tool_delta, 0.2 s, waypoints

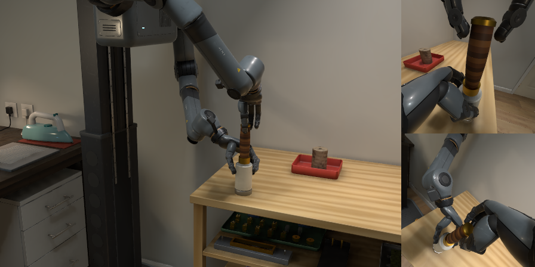R 147 371 1376, 1 100 0, 21 0 98, 35, tips 16 21 123, 26 73 124, 6 72 125, -15 73 121. L 143 519 1380, 10 74 -66, -99 0 -15, 48, tips 18 -15 123, 26 -79 125, 6 -81 125, -15 -73 121. Base. Camera 601, 0 28 96, 100 0 0

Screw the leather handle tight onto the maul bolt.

R499501500500502444499t500500500i500500500m500500500r500500500 L500499501500500500485t503470493i499519497m500512497r499502500 B500500500
